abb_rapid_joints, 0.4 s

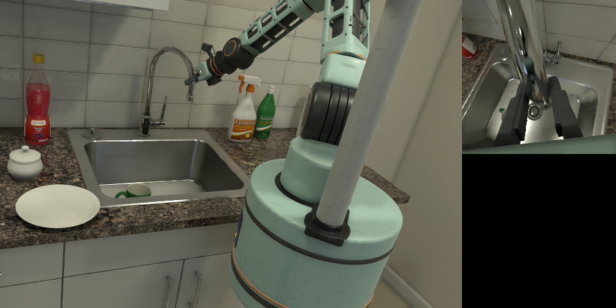R joints 80 45 42 113 -9 -11 -32, 530 -424 1169, 72 -24 -65, -31 -95 0, 23. Torso joints 357. Camera 8 900 1585, 22 -89 -41, -93 -32 19
MoveAbsJ [80.2,45.4,41.6,112.8,-9.0,-11.3,-31.6], vmax, fine, tool0;
g_MoveTo 22.8;
Set_torso [356.5];

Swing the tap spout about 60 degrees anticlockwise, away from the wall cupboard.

MoveAbsJ [96.7,65.6,62.7,95.7,-26.1,17.6,-47.4], vmax, fine, tool0;
g_MoveTo 0.0;
